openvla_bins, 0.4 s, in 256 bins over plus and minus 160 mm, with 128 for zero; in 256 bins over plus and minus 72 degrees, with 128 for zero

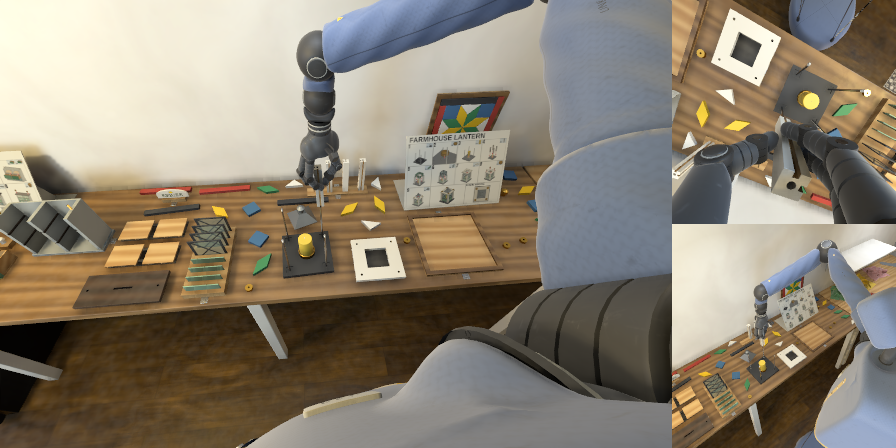R -48 -130 862, -3 64 77, -88 34 -33, 7, tips 0 -18 176, 15 5 177, -15 20 178. Base. Camera 886, 0 -64 -77

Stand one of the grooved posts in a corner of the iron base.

128 134 134 128 126 128 0 128 128 128 128 129 128 128 127 127 128 128 128
